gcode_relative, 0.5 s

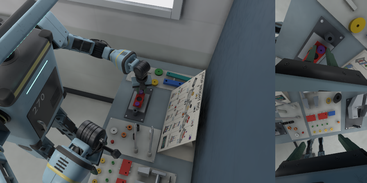R 387 -192 312, 0 0 -100, 0 -100 0, 110. L 447 329 60, 0 0 -100, 94 35 0, 32. Base. Camera 593 -460 1182, -12 57 -81, 98 22 1

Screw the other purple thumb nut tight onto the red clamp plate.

T2 G91 G1 X0.0 Y-0.2 Z-0.8 A-0.2 B0.0 C-37.6 S13.2
